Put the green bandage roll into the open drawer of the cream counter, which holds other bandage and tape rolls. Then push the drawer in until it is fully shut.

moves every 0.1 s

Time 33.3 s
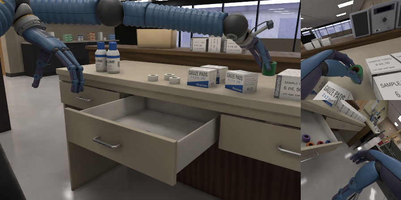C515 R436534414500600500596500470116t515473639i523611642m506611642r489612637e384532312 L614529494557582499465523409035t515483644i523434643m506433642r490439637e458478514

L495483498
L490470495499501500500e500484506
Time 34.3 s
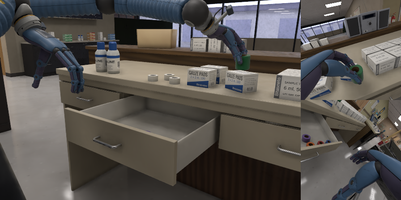C515 R436534414500600500596500470116t515473639i523611642m506611642r489612637e384532312 L577522473553583484446519418035t515483644i523434643m506433642r490439637e450464547

L448514481499509502500e491506525
L448515482498509502500e491505523
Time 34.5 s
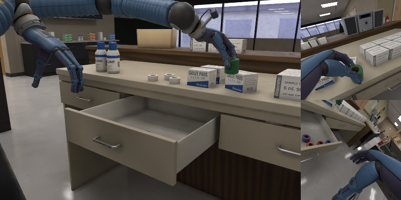C515 R436534414500600500596500470116t515473639i523611642m506611642r489612637e384532312 L566525469551583480441518422035t515483644i523434643m506433642r490439637e447465554

L448519486498508502500e490508524
L448521489498508502500e490510523
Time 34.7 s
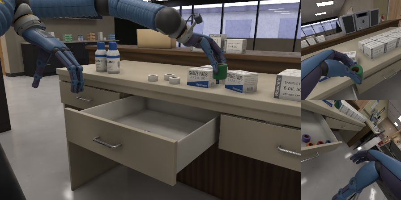C515 R436534414500600500596500470116t515473639i523611642m506611642r489612637e384532312 L555529466550583476436516425035t515483644i523434643m506433642r490439637e445466559

L449524493498508502500e490511522
L452528495498509502500e489512522
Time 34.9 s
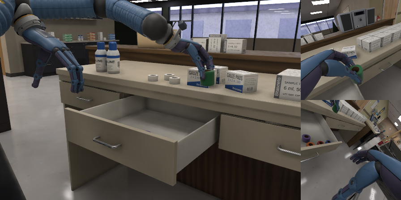C515 R436534414500600500596500470116t515473639i523611642m506611642r489612637e384532312 L544535464547584472432514428035t515483644i523434643m506433642r490439637e442467565

L457535497499509502500e491516518
L462540498499509502500e492519515
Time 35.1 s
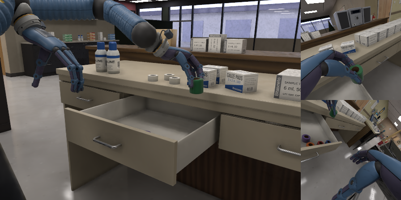C515 R436534414500600500596500470116t515473639i523611642m506611642r489612637e384532312 L535543463544584468427513433035t515483644i523434643m506433642r490439637e440470569

L469548498498508502500e494523511
L477547498498508501500e496522507
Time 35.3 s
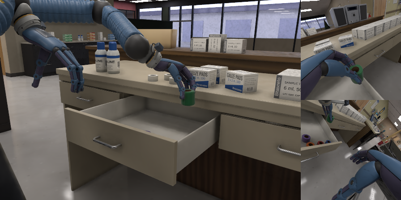C515 R436533414501600500596500470116t515473639i523611642m506611642r489612637e384532312 L529553463541584464423511437035t515483644i523434643m506433642r490439637e438474572

L481552499499508502500e498525503
L485553500499507502500e499524501
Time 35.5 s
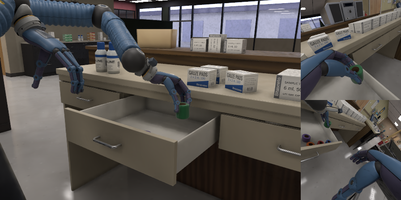C515 R436534414500600500596500470116t515473639i523611642m506611642r489612637e384532312 L526566463538584462419510442035t515483644i523434643m506433642r490439637e437480573

L490552499498505501500e501525496
L492553499499503500500e504527490
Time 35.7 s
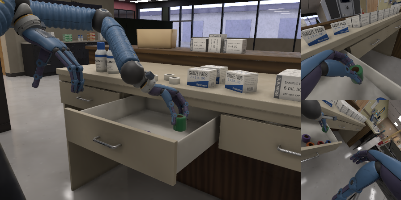C515 R436534414500600500596500470116t515473639i523611642m506611642r489612637e384532312 L524578462536584460417509444035t515483644i523434643m506433642r490439637e437484573

L495549500e505525488
L497543500e505524487
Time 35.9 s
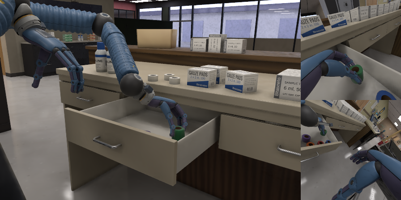C515 R436534414500600500596500470116t515473639i523611642m506611642r489612637e384532312 L523588463536584459417509445035t515483644i523434643m506433642r490439637e438489571

L498531499e503518491
L498518500
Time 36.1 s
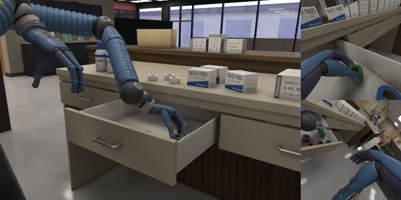C515 R436534414500600500596500470116t515473639i523611642m506611642r489612637e384532312 L523595462536584459417509445035t515483644i523434643m506433642r490439637e439493569

L498507500
hold
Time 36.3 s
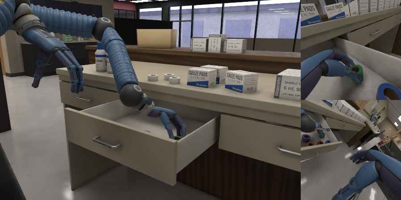C515 R436534414500600500596500470116t515473639i523611642m506611642r489612637e384532312 L523596463536584459417509445035t515483644i523434643m506433642r490439637e439495569

hold
hold
hold
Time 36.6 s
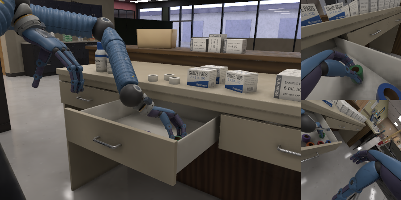C515 R436534414500600500596500470116t515473639i523611642m506611642r489612637e384532312 L523596463536584459417509445035t515483644i523434643m506433642r490439637e439495569

L500499499
L501499499
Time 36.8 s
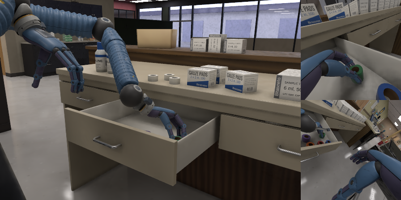C515 R436534414500600500596500470116t515473639i523611642m506611642r489612637e384532312 L523596462536584459417509445035t515483644i523434643m506433642r490439637e439495569

hold
L500498499
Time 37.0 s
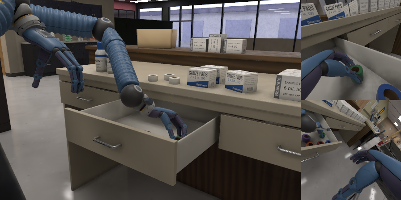C515 R436534414500600500596500470116t515473639i523611642m506611642r489612637e384532312 L524596462536584459417509445035t515483644i523434643m506433642r490439637e439495569

L499498499
hold
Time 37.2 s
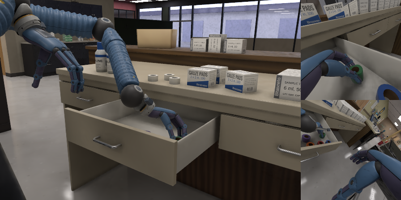C515 R436534414500600500596500470116t515473639i523611642m506611642r489612637e384532312 L524596462536584459417509445035t515483644i523434643m506433642r490439637e439495568

hold
hold
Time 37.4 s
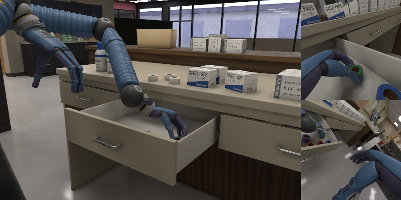C515 R436534414500600500596500470116t515473639i523611642m506611642r489612637e384532312 L524596462536584459417509445035t515483644i523434643m506433642r490439637e439495568

hold
hold
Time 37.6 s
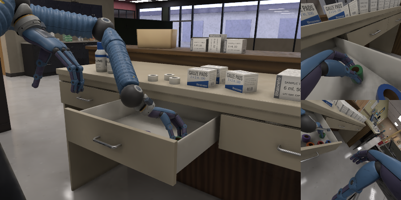C515 R436534414500600500596500470116t515473639i523611642m506611642r489612637e384532312 L524596462536584459417509445035t515483644i523434643m506433642r490439637e439495568

hold
hold
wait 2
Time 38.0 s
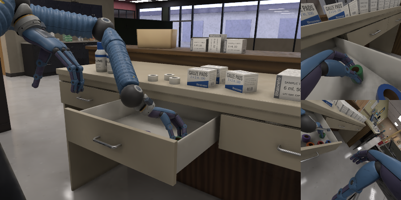C515 R436534414500600500596500470116t515473639i523611642m506611642r489612637e384532312 L524596462536584459417509445035t515483644i523434643m506433642r490439637e439495568

L499500500
L499501500t500503500i500498500m500497500r500496501
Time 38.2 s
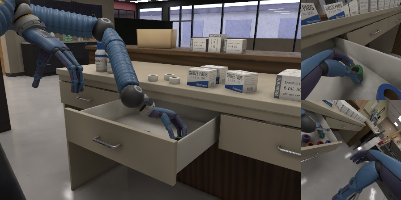C515 R436534414500600500596500470116t515473639i523611642m506611642r489612637e384532312 L524597462536584459417509445035t515483644i523434643m506433642r490439637e439495568

L499501499t500514499i500487501m500487501r500483501
L499497499t500523498i500478500m500481501r500476501
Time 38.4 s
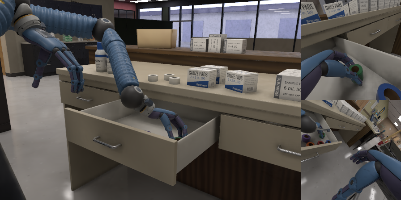C515 R436534414500600500596500470116t515473639i523611642m506611642r489612637e384532312 L524597462536584459417509445051t515491644i523425643m506425643r490428639e439496568

L499485499t500521497i500479499m500481500
L498471499m500488499r500486499e500486504
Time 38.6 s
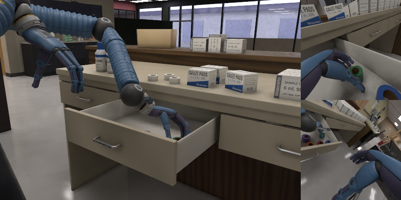C515 R436534414500600500596500470116t515473639i523611642m506611642r489612637e384532312 L524594462536584459417509445079t515506642i523411642m506412643r490415639e439495569

L497456499502501500500r500491499e499477507
L496448498504504500500e498474508
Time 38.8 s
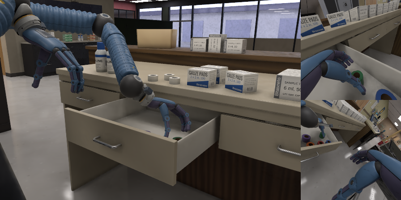C515 R436534414500600500596500470116t515473639i523611642m506611642r489612637e384532312 L523584462536585460416510446084t515508641i523409642m506409642r490409638e438490571

L493452497508508500500e498474507
L489463495512512500500e500474503
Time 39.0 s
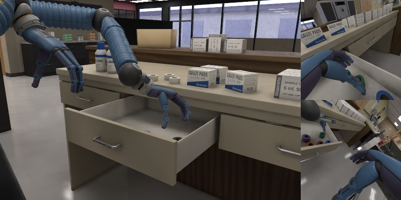C515 R436534414500600500596500470116t515473639i523611642m506611642r489612637e384532312 L521575461533587464413513453085t515508641i523408642m506409642r490408638e438484573

L485472493514513500500
L481476492514514499500
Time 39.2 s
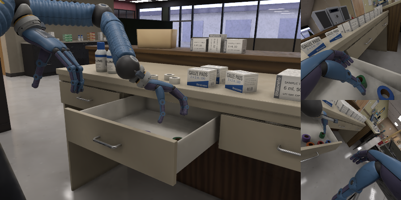C515 R436534414500600500596500470116t515473639i523611642m506611642r489612637e384532312 L518570460530591470409518463085t515508641i523408642m506409642r490408638e438479573

L477481491514514499500
L475484491514514500500e502484496
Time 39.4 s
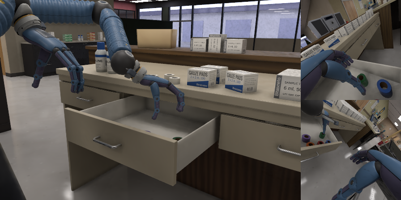C515 R436534414500600500596500470116t515473639i523611642m506611642r489612637e384532312 L513567459528593477406522475085t515508641i523408642m506409642r490408638e438475573

L473489490514514500500e504483493
L472492490514513500500e505483491
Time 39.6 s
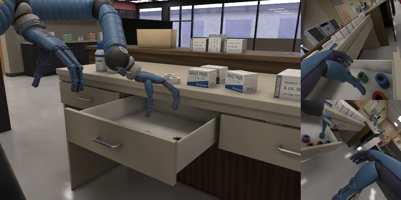C515 R436534414500600500596500470116t515473639i523611642m506611642r489612637e384532312 L507565457526595484404524488085t515508641i523408642m506409642r490408638e438471572

L471497490514513500500
L472492488514514500500
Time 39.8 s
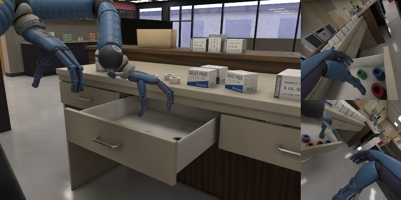C515 R436533414501600500596500470116t515473639i523611642m506611642r489612637e384532312 L501564456525596491403525500085t515508641i523408642m506409642r490408638e439468571

L470497489514514500500
L471497490514513500500e507487485
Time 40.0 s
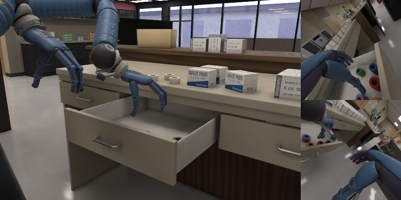C515 R436534414500600500596500470116t515473639i523611642m506611642r489612637e384532312 L495564454524597499404524512085t515508641i523408642m506409642r490408638e440466569

L471497490514513500500e507490486
L471495489514514500500e505502490
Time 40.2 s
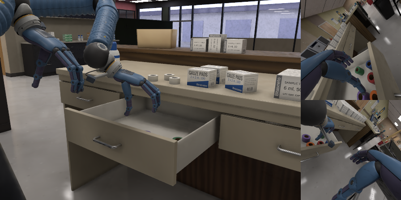C515 R436533413500600500596500470116t515473639i523611642m506611642r489612637e384532312 L489563452525597507406523524085t515508641i523408642m506409642r490408638e441463566

L470497489514514500500
L470500490514514500500
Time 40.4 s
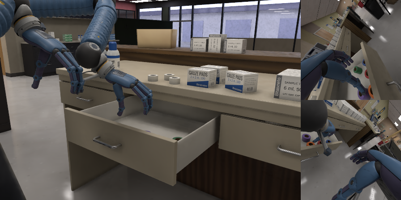C515 R436534414500600500596500470116t515473639i523611642m506611642r489612637e384533312 L483564450526595514409520536085t515509641i523408642m506409642r490408638e442464564

L471496489513514500500
L470501490514513500500e508500483
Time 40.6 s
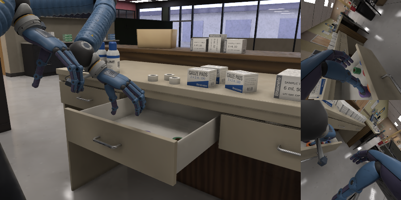C515 R436534414500600500596500470116t515473639i523611642m506611642r489612637e384532312 L477563449528594521413516547085t515509641i523408642m506409642r490408638e444461561

Re498501500 L471504490514513500500e509508483
L471508490514513500500
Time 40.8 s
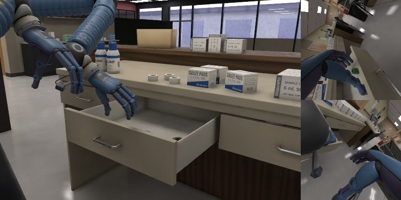C515 R436534413500600500596500470116t515473639i523611642m506611642r489612637e384533312 L471565447531591528418510557085t515509641i523408642m506409642r490408638e445463558

L475510490514514500500
L476521492514514500500e511511477
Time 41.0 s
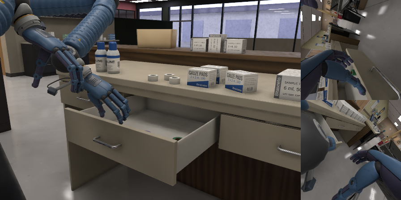C515 R436534414500600500596500470116t515473639i523611642m506611642r489612637e384532312 L466568445534588534425503566085t515508641i523408642m506409642r490408638e448462552

L483525494513513500500e509522482
Re500501500 L489530496512512500500e508524483
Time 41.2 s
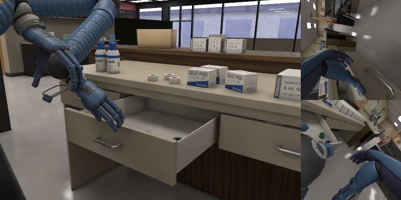C515 R436534414500600500596500470116t515473639i523611642m506611642r489612637e384532312 L463574444538584539432497573085t515508641i523408642m506409642r490408638e450466548

L495533499509508500500e504536493
L499524500504504499500e501530500
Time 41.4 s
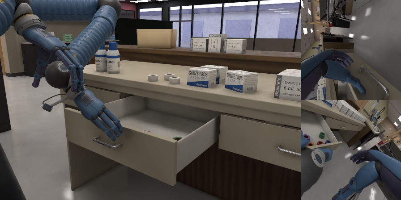C515 R436533413501600500596499470116t515473639i523611642m506611642r489612637e384532312 L463580444540582542435493576085t515508641i523408642m506409642r490408638e451473546

L499518502e500521501
L499505501500501500500e500507501
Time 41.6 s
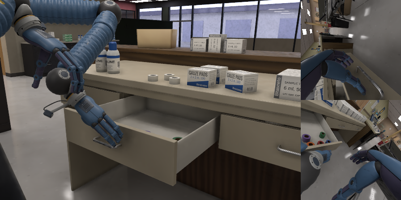C515 R436534414500600500596500470116t515473639i523611642m506611642r489612637e384532312 L463584445540582542436492576085t515509641i523408642m506409642r490408638e451478547

R499497499 L499497499e500500500
Le500502499
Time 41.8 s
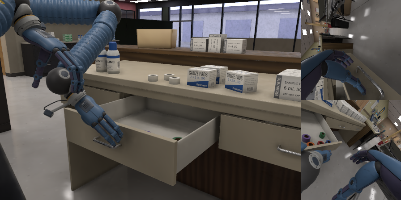C515 R436534414500600500596500470116t515473639i523611642m506611642r489612637e384533312 L462584445540582541436492577085t515509641i523408642m506409642r490408638e451478547

L499498499
L501499502
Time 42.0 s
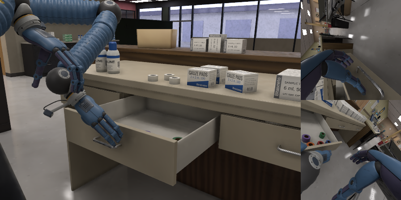C515 R436534414500600500596500470116t515473639i523611642m506611642r489612637e384532312 L463584445540582541436492577085t515508641i523408642m506409642r490408638e450478547

L507498510
L514498519
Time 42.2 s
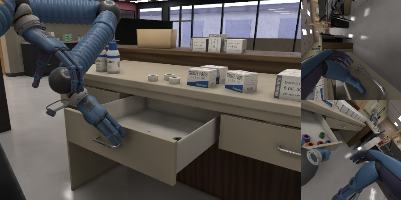C515 R436534414500600500596500470116t515473639i523611642m506611642r489612637e384532312 L465584448540582541436492577085t516509641i523408642m506409642r490408638e450478549

L521498528
L526499534e482506540
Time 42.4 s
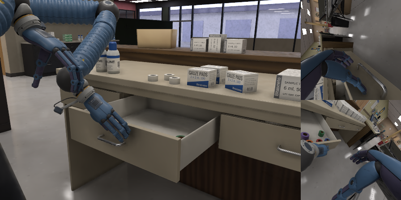C515 R436534413500600500596500470116t515473639i523611642m506611642r489612637e384532312 L470583454540582541436492577085t518508641i523408642m506409642r490408638e447477555

L528499537t497500500e479508543
L528499538t496500500e479503539
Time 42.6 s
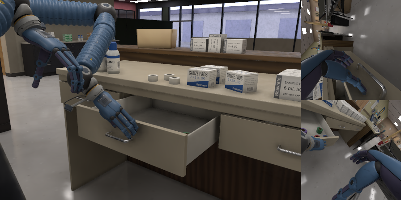C515 R436534414500600500596500470116t515473639i523611642m506611642r489612637e384533312 L475584462540582542436492576085t517509641i523408642m506409642r490408638e443479565

L528498537e481496533
L529498537t496500500e482494529
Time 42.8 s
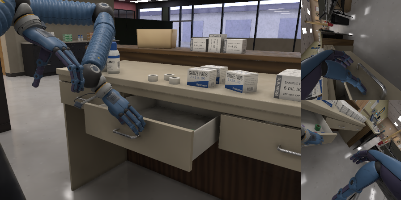C515 R436534414500600500596500470116t515473639i523611642m506611642r489612637e384532312 L482584469540582541436493576085t517509641i523408642m506409642r490408638e438478572

L528499537
L528498537t496500500e479506529
